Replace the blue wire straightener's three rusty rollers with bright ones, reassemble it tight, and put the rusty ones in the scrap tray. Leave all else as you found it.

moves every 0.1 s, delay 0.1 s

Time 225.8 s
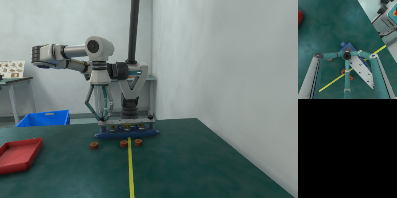C513 R451560415500600500588500547021t500483699i515509699m485508699e371495460

R500498502500575500500t500516495i481488492m518488492
R501498502500576500500t500517495i481487492m519487492e501493501
R501498502500576500500
R501498502500575500500i482486492e502494501
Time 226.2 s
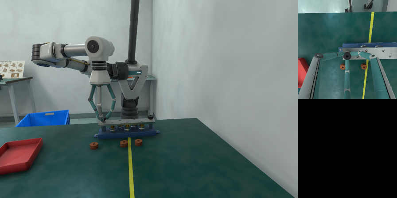C513 R451560415500600500587500450021t500483699i514509699m485508699e371493461

R501498502500575500500
R501498502500575500500e500493503
R501498503500575500500
R501498503500575500500
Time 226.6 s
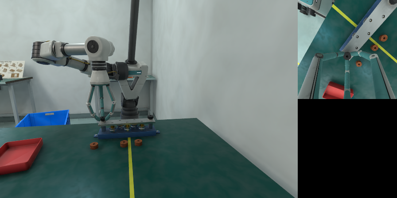C513 R451560415500600500515500401021t500483699i514509699m485508699e372491462

R502498502500575500500e502494501
R502498502500576500500
R502498502500576500500e504491501
R502498502499575500500
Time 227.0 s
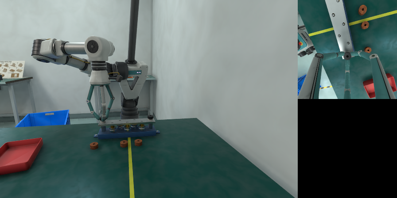C513 R451560415500600500432500426021t500483699i514510699m486508699e372488462

R502498502499575500500e503491502
R502498502500549500500t500508497i490492496m510493496
R502498501500501500500t500499500i499500500m500499500
R501498501500458500500i500501500m499500500e499508497
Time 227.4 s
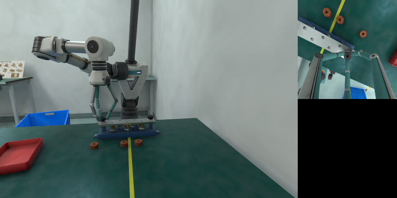C513 R451560415500600500401500489021t500483699i515510699m486509699e373485463

R501498501500434500500t500498500i501500500m498500500
R501498501500426500500t500498500i502499500m499501500e498510497
R501499501500425500500t500497500i503499500m498502500
R500499501500425500500t500497500i503501500m497502500e499509497
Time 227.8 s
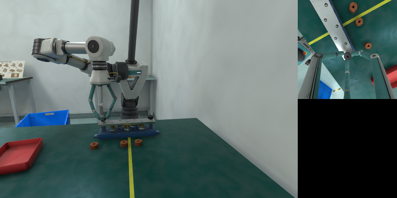C513 R451560415500600500433500426027t500481699i516511700m482509699e372487462

R500499501500425500500m498502499
R500499501500425500500i502501500m499501500e499509497
R501499502500425500500t500499500
R501498502500425500500i501500500e499508498
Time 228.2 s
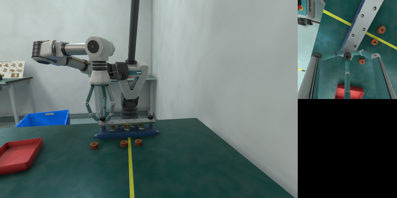C513 R451560415500600500504500400033t500478699i519512700m480511699e372490462

R501499502500424500500t500499500
R500499501500424500500e499508498
R500498501500425500500m499500500
R500498501500425500500e500506498
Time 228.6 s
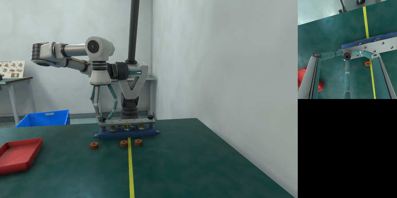C513 R451560415500600500587500451034t500477699i520512700m480512699e371493461

R501498501500425500500
R501499501500425500500
R500499501500425501500e501507497
R500499501500425500500
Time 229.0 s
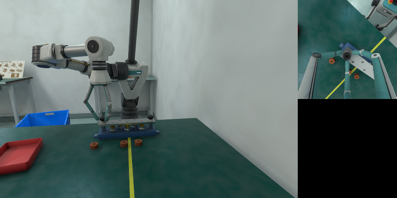C513 R451560415500600500593500537034t500477699i520512700m479512699e371495460

R501498502500425500500
R501498502500425500500e500507498
R500499501500424500500
R501498501500424500500e499505499
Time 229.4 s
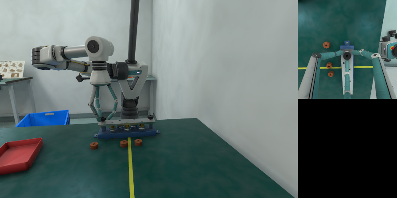C513 R451560415500600500529500596034t500477699i520512700m479512699e371497460

R501499501500425500500
R501499501500425500500t500504501i495497500m504498500e500507498
R500498501500425500500
R500498502500438500500t500504500i495497500m504498500e499506499
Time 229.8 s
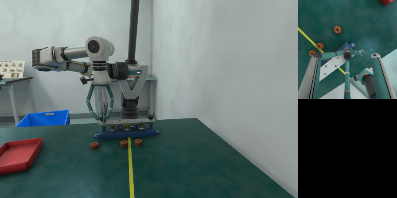C513 R451560415500600500443499582030t500479700i518511700m481511699e372499459

R500499501500462500500t500506500i495496500m504498500
R501499501t500506500i500499500m504498500
Rt500500499m501500500
Rt500506497i491492496m508496497
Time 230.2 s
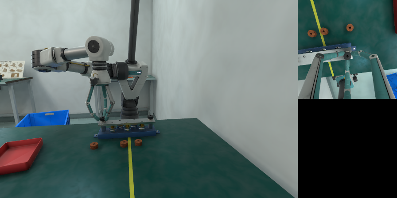C513 R451560415500600500413499550024t500482701i515511700m484509700e372500459

Rt500511496i483488494m514492495
R501498502500504499500t500512496i483489493m515492494
R501498502499525500500i484489494
R501498502499548500500e498497502
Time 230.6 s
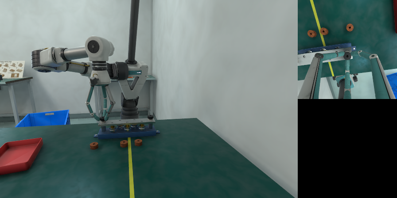C513 R451560415500600500415500553021t500483699i514510700m486509699e371500459

R501498501500566500500m512491495
R501498501500573500500e499494502
R501498501500575500500
R501498501500575500500e501494501
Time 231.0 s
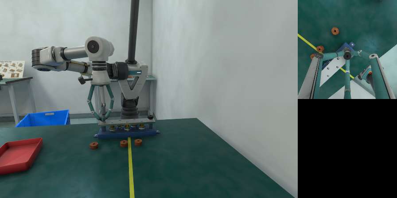C513 R451560415500600500474500597021t500483699i515509700m486509699e371499459

R501498502500575500500
R501498502500575500500
R501498502500575500500i483491494e501495501
R501498502500575501500
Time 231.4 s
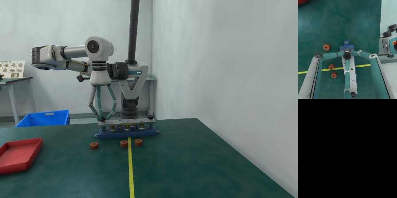C513 R451560415500600500559500581021t500482699i514509700m486508699e371497460

R500498502500576501500e500492502
R501498501500576500500
R500498501499575500500t500515496i483490493m515491494
R500498502499575500500t500513496i486491494m513492495e501496501
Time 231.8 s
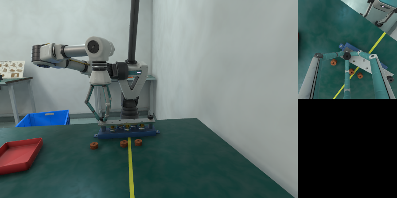C513 R451560415500600500600500504021t500482699i513509700m485508699e371494460

R501498502500575500500
R501498502500576500500m513491495e502493501
R501498502500576500500i485489493m515490494
R501498502500575500500t500514496i483488493m517490494e502493501
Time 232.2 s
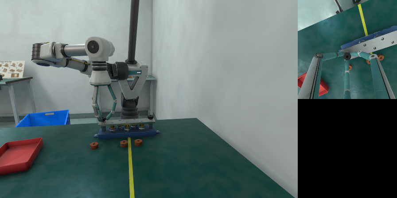C513 R451560415500600500566500424021t500483699i513510700m484508699e372492461

R501498502500575500500t500516495i481487492m520488492
R501498502500575500500t500517494i480486491e500493503
R501498502500576500500t500516495m520487492
R501498502500575500500i480485491e502492502
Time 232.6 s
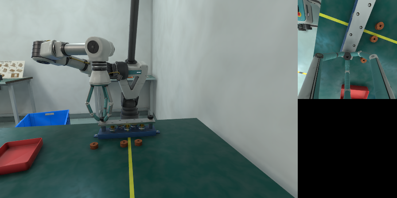C513 R451561415500600500482500402021t500484699i513510699m485508699e372490462

R501498502500575500500
R501498502500575500500e502492502
R501498502500576500500
R501498502500567500500t500512496i485488493m515490494
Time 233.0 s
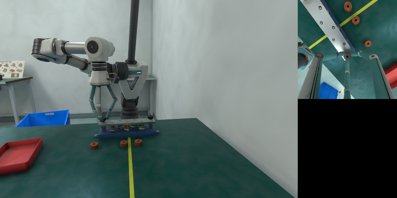C513 R451561415500600500418500443021t500484699i513510700m485508699e372487463

R501498502500526500500t500504499i495496498m505496498e500498501
R501498502500478500500t500499500i500501500m499500500
R501498502500443500500t500499500i500501500m498500500
R501498502500429500500t500498500i501500500m498501500e500509496
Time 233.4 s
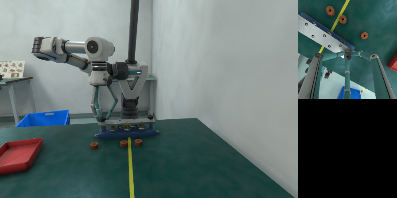C513 R451560415500600500404500472024t500482699i514513700m484509699e372485463

R501498501500426500500t500498500i502499500m498502500
R501498501500425500500t500495500i506500500m497502500
R500499501500425500500t500496500i505500499e498511497
R500499501500425500500m499501500
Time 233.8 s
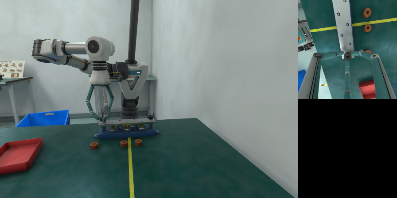C513 R451560415500600500461500408032t500478699i518513700m481511699e372488462

R500499501500425500500m499501500e499509497
R501498501500425500500
R500499501500425500500i500499500e499508497
R500499501500425500500
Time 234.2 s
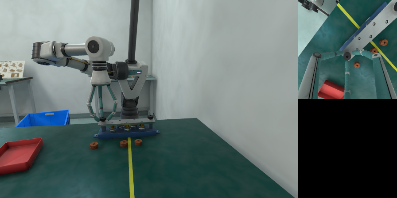C513 R451560415500600500547500412034t500477699i520513699m479512699e372491461

R501499501500425500500e499507498
R501498502500424500500
R501498502500424500500e500506498
R500499502500425500500
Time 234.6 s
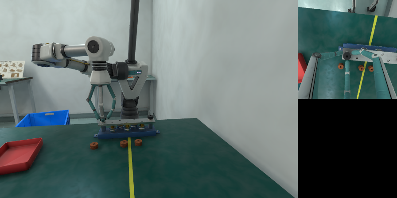C513 R451560415500600500598500482034t500477699i520512699m479512699e371494461

R500499501500425500500e501505498
R500499501500425500500
R501498501500425500500
R501498501500425500500e501508497
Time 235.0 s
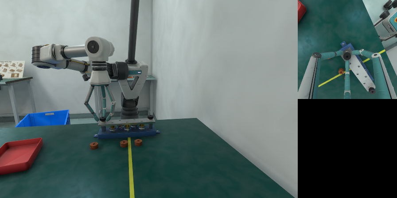C513 R451560415500600500575500566034t500477699i520512699m479512699e371495460

R501499501500425500500
R501498501500424500500e500507498
R500499502500424500500
R500498502500425500500t500502500i498499500m502499500e499506499
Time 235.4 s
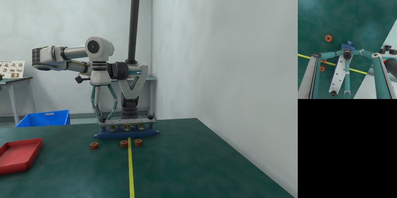C513 R451560415500600500496500600034t500477699i520512699m479512699e371498459

R500499502500425500500t500504500i497498500m504498500
R501499501500429500500i497498500e501505498
R501499501500449500500t500504500i497498500m504498500
Rt500504500i497498500m504498500
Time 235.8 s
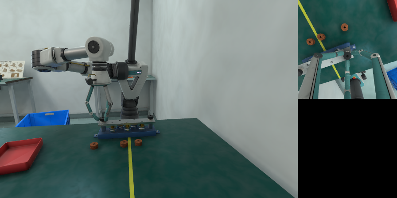C513 R451561415500600500421499562027t500481699i517510699m483510699e371500459

Rt500504500i496498500m504498500
Rt500502499i497498499m503498499
Rt500508497i489493496m511494496
Rt500514495i482488492m519489492
R501498501500513500500t500515495i480487492m521489492
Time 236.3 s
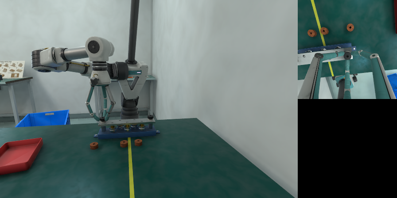C513 R451561415500600500413500550023t500483699i516510699m485509699e371500459

R501498501499537500500i481487492m520489492e499498501
R501498501499559500500
R500498501499570500500m518487492e499495502
R500498501500574500500
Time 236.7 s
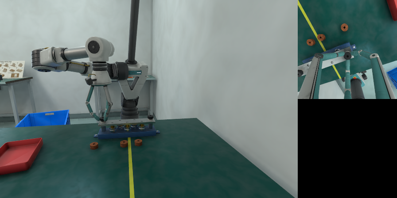C513 R451561415500600500435500576021t500483698i516509699m487510699e371499459

R500498501500575500500
R500498501500575500500e501494501
R500498502500575500500
R500498502500575500500
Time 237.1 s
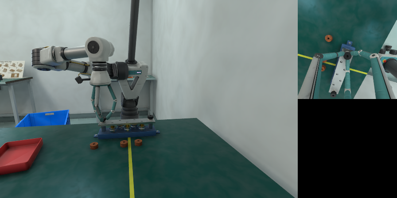C513 R451561415500600500507500600021t500483699i515509699m486509699e371498460

R500498502500576500500t500515495i481489492m517487492e501495501
R501498502500576501500
R501498502500576501500
R501498502500575500500e501494501
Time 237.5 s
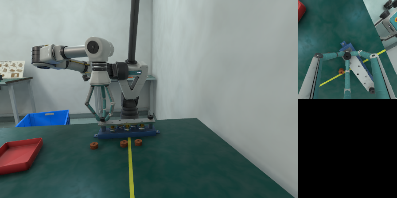C513 R451561415500600500588500547021t500483699i515509699m486508699e371495460

R501498502500575500500
R501498502500575500500
R501498502500575500500e501494501
R501498502500575500500i483488493m519487492
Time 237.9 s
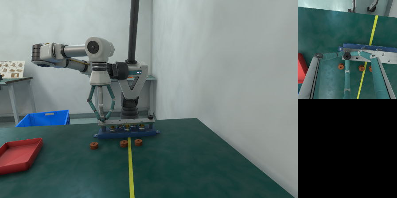C513 R451561415500600500592500460021t500483699i514509698m485508699e372493461

R501498502500575500500
R501498502500576500500e502493502
R501498502500576500500
R502498502499576500500
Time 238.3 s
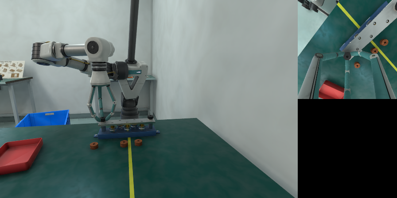C513 R451561415500600500527500404021t500483699i514509698m485508699e372491461

R502498502499575500500e500493503
R502498502500575500500
R502498502500575500500e502492502
R502498502500575500500i483487493
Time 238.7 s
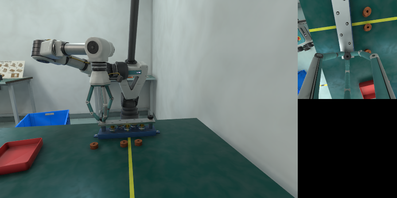C513 R451561415500600500441500419021t500483698i514509699m486509699e372488462

R502498502499575500500e503491502
R502498501500549500500t500507498i491493497m509493497
R502497501500501500500t500499500i499500500m500499500
R501498501500458500500i500501500m499500500
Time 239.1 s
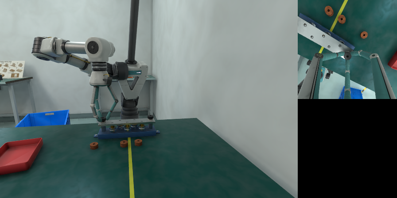C513 R451561415500600500401500489021t500483698i515509699m486509699e373485463

R501498501500434500500t500498500i501500500m499500500e498510497
R501498501500427500500t500498500i502499499m499501499
R501498501500425500500t500497500i502500499m498502500e498508498
R500499501500425499500
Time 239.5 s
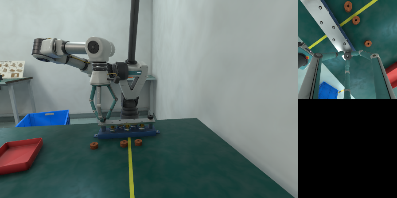C513 R451561415500600500425500434026t500481699i517511699m483509699e373487462

R500499501500425500500t500499500m499502500
R500499501500425500500t500499500i501500500m498501500e499511496
R501499501500424500500t500498501i502500501
R501499502500424500500e499508497
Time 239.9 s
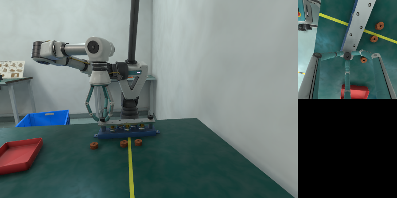C513 R451561415500600500493500400031t500479699i518512698m481511699e372491461

R500499502500425500500
R500499501500425500500e500506498
R500498501500425500500
R501498501500425500500
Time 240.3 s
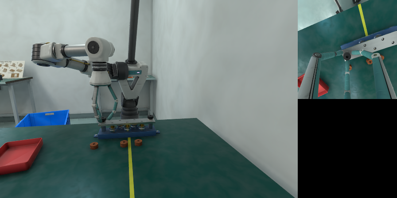C513 R451561415500600500581500441034t500477700i520512699m480512699e371493461

R501498501500425500500e499507498
R500499501500425500500
R500498501500424500500
R501499502500424500500e501508497
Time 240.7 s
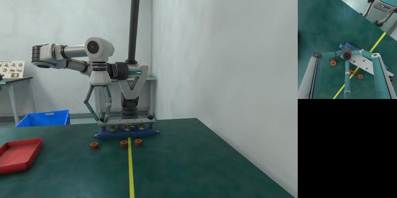C513 R451561415500600500597500526034t500477700i520512699m480512699e371495460

R501499501500425500500
R501498502500425500500e499505499
R500498502500425500500
R501499501500425500500t500505500i496497500m504498500e499505499
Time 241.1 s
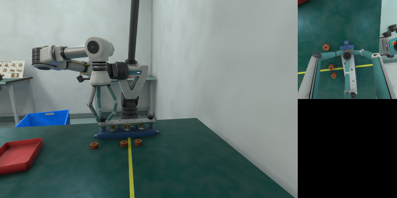C513 R451561415500600500540500592034t500477700i520512699m480512699e371497460

R501499501500425500500
R501498501499438500500t500505500i496498500m504498500
R500498501499462500500t500505500i499500500m504498500
R500499502500483500500t500501500i500499500m504498500
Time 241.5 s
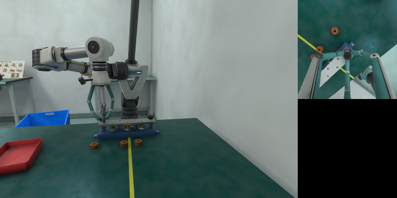C513 R451561415500600500456500590026t500481700i517511700m483510699e371499459

R501499502500495500500t500502500i499499500m501500500
Rt500508497i491495497m508496497
Rt500514495i485491494m513493494
R500499502500504500500t500514495i484491494m514492494
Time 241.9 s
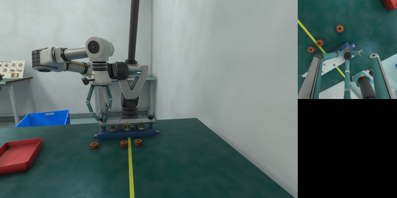C513 R451561415500600500443500582023t500482700i516510699m485508699e371500459

R500498502500525500500e500496501
R500498502500549500500i484491494m514492495
R500498502500566500500t500515495i482490493m516491494
R500498502500573500500t500516494i480489492m518490493e500497501
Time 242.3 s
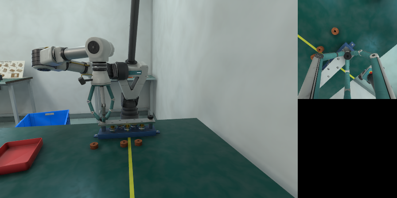C513 R451561415500600500474500597021t500483699i516509699m486508699e371499459

R500498502500575500500t500518494i479488492m519490493
R500498502500576500500e500493502
R500498502500576500500t500517494i480488492
R501498503500576501500
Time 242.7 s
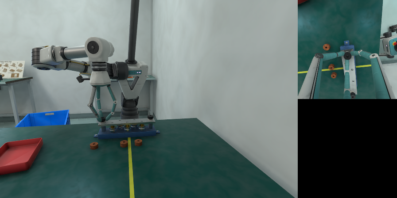C513 R451561415500600500558500581021t500483699i515509699m486507699e371497460

R501498503500576501500e501493501
R501498503500575500500
R501498503500575500500
R501498503500575500500e500494501
